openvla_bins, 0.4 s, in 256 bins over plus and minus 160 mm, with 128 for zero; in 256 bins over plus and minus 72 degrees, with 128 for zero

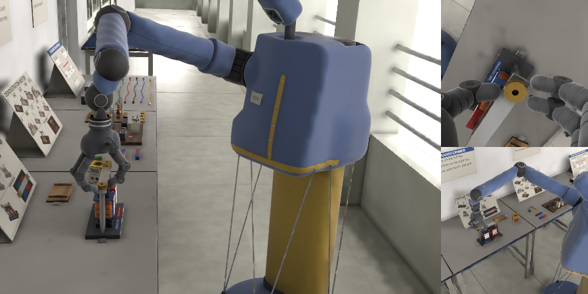R -338 115 1538, -4 94 33, -82 15 -55, 35, tips 0 -29 158, 15 29 160, -15 28 160. Base. Camera 780, 4 -94 -33

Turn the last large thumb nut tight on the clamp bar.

128 110 122 128 128 128 92 128 119 134 128 137 135 128 137 135 128 128 128
